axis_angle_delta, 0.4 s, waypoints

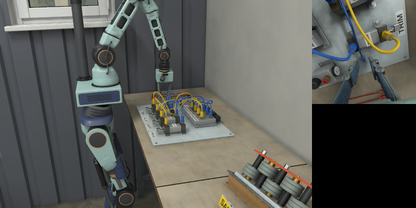R 365 117 915, 1 18 -98, -99 10 1, 32. Base. Camera -7 -1468 1454, 19 92 -33, 98 -21 -3

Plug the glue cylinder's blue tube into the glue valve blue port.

position: 0.1 0.2 -1.7; rotation: 0.70 -0.71 0.01 0.7; gripper: 2.7
base: 0.0 0.0 0.0
